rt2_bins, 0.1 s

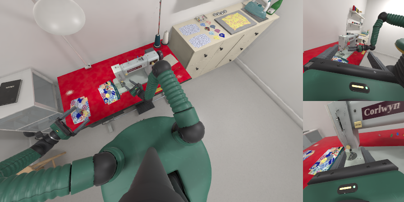R 597 10 79, 87 43 -25, 44 -90 1, 56. L 377 335 249, 50 -87 -7, -87 -49 -9, 110. Camera 85 -17 857, 34 -13 -93, -36 -93 0

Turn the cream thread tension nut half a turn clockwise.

0 133 129 128 128 128 128 125 128 128 128 128 128 128 0
